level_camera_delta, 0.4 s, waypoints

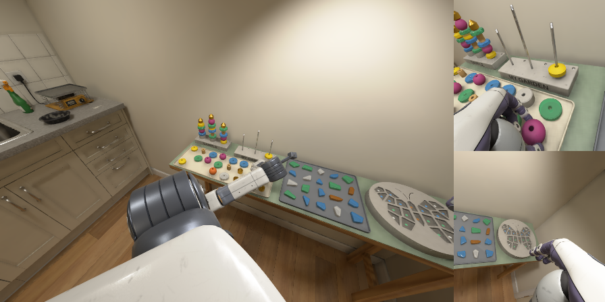R 365 185 138, 0 100 0, 89 0 46, 96, tips 15 -12 123, 21 106 124, 4 106 125, -13 107 122, -28 104 102. L 188 567 496, 30 94 15, 45 0 -90, 20, tips 15 -21 124, 15 -69 125, 6 -43 69, -10 -40 61, -21 -39 55. Base. Head 63 40. Camera 609, 0 64 77, 100 0 0

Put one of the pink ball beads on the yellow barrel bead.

R500500500 L515426546500500500485t501488498i502511498m500500495r500500497l500499497 B500500500 E500500
